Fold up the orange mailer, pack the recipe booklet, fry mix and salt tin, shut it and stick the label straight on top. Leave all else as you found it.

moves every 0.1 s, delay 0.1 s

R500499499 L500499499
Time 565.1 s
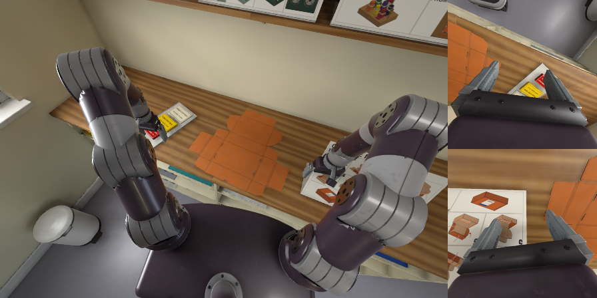C558 R599679326500600499402500521094e582559301 L421660366501600500402501520094e438551323 E512558

B501504496
B504515487
B508529475
B512540464
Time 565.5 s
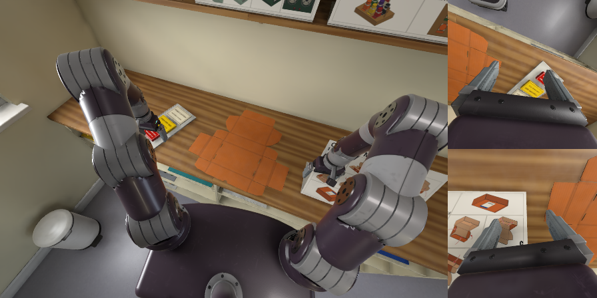C557 R598679327499600499402500521094e579559302 L420659367500600500402500520094e435551325 E512558

B514549456
B516554451
B517555450
B515551454
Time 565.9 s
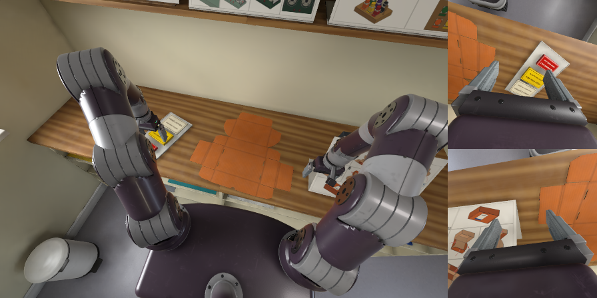C557 R600679327500600499402500521094e583559301 L422660367501600500402501520094e439551323 E512558

B512543461
B509532471
B506519482
hold
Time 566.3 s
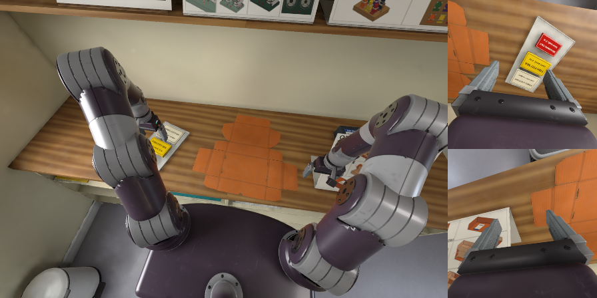C558 R600679326500600499402501521094e584559300 L422661366501600499402501520094e440551322 E512558

hold
hold
hold
hold
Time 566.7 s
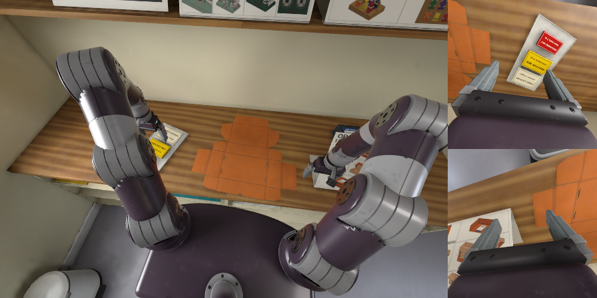C557 R599679327500600499402500521094e581559301 L421660367500600500402500520094e437551323 E512558

hold
hold
hold
hold
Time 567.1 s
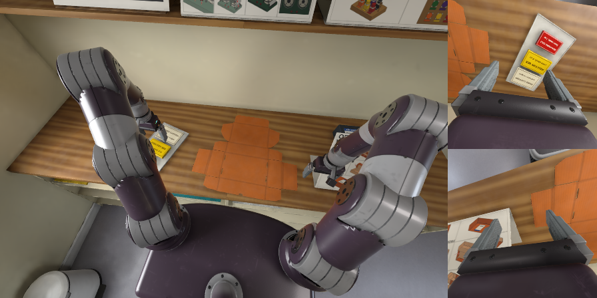C558 R599679326500600499402500521094e582559301 L421660366501600500402501520094e438551323 E512558

R500503499e500504501 L500502499e500504501
R500510499e500511501 L500510499e500511501
R500518499e500518501 L500518499e500518501
R500523499e501523502 L500523499e499523502
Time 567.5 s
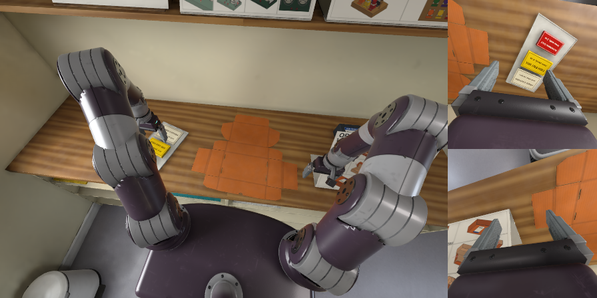C558 R599680326500600499402500521094e582560301 L421661366501600500402501520094e438551323 E512558

R500523499e501523502 L500524499e499523502
R500521499e500521501 L500521499e500521501
R500519499e500521500 L500519499e500520500
R500519499e500520500 L500518499e500520500
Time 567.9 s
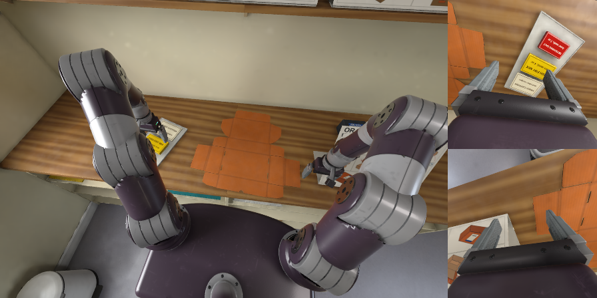C558 R599681326500600499402500521094e582561301 L421662366501600500402501520094e437552324 E512558

R500516499e499518499 L500515499e501518499
R500508499e498511497 L500508499e501513497
hold
hold
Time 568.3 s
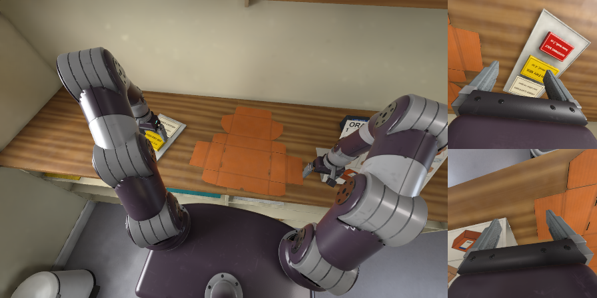C558 R599678326500600499402500521094e581559300 L421660366501600500402501520094e438551323 E512558

R500500499
hold
R500500499500500500460 L500500499500500500460
R495499497500495500460 L507501494500505500460
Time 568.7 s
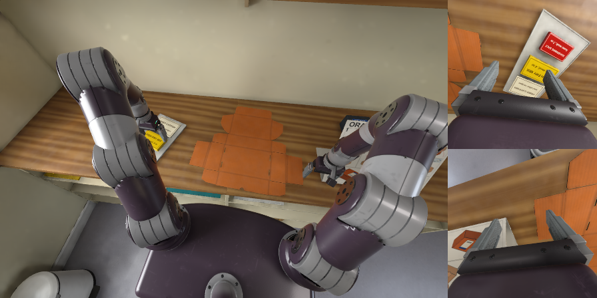C558 R599679326500600499402500521086e582559301 L421660366501600500402501520090e438551323 E512558

R488497494500487500460 L518504487500513501460
R484496491499483499460 L524505484500517501460
R484496491499482499460 L525505483499518501460
R483496491499482500483 L525506483499518501480
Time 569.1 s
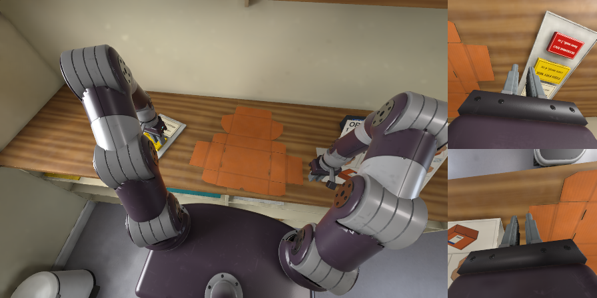C558 R593677324501600498400501498002e577557300 L430662360499600499410499543009e443548322 E512558

R483496491499481500500 L526506483500518500500
R483497492499481500500 L526506483499518500500
R483496492499482500500 L525506483499518501500
R483496491499482499500 L525505483500518501500
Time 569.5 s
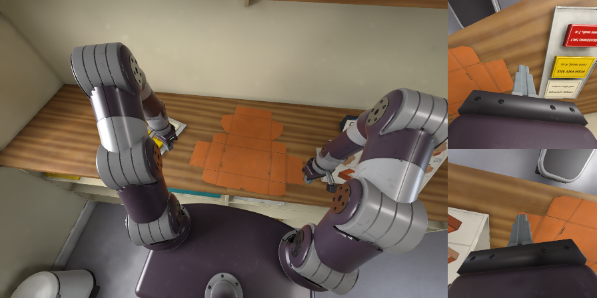C558 R585676320502600497405501469000e572554299 L442665353497600499425498566000e449547320 E512558

R483497491500482499500 L526505482499518500500
R483497492499482500500 L525506483499518500500
R484497492499481500500 L525506483499518500500
R484498493499481500500 L526506483499518500500
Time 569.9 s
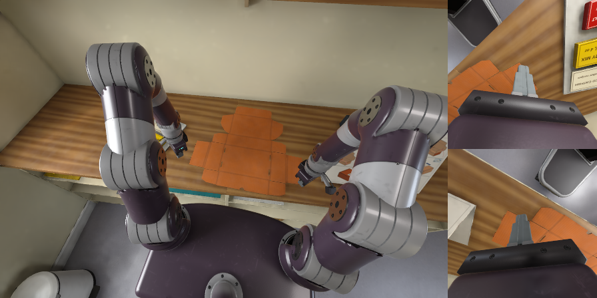C558 R578675317504600497418502443000e567552298 L453668346495600499446499584000e456546320 E512558

R485499494499482500500 L526506483500519500500
R487501495499482500500 L525506483500519500500
R488502497499482500500 L525506484499518501500
R490505498500482500500 L523508486499517501500
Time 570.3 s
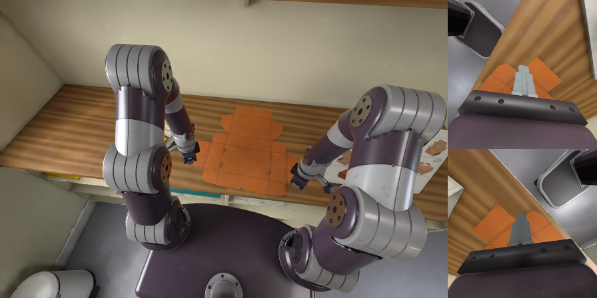C557 R572675316506600497437501422000e563551298 L464671339494600500473499596000e465547319 E512558

R492508500500482500500 L521511488500518500500
R495511503499482500500 L518514493500518500500
R497513506499481499500 L515517500499518500500
R499515508500481499500 L511522505499518500500
